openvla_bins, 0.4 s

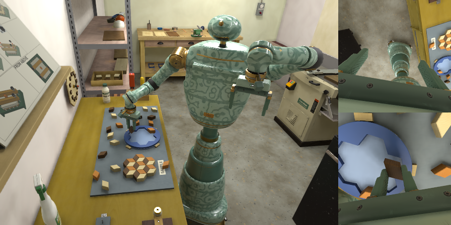R -239 94 1471, -4 85 52, -93 -22 30, 29. L 295 -15 877, -3 85 52, -92 -23 31, 110. Base. Camera 935, 4 -85 -52

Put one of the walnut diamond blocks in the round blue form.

125 142 137 128 128 128 49 128 128 128 128 128 128 255 128 128 128
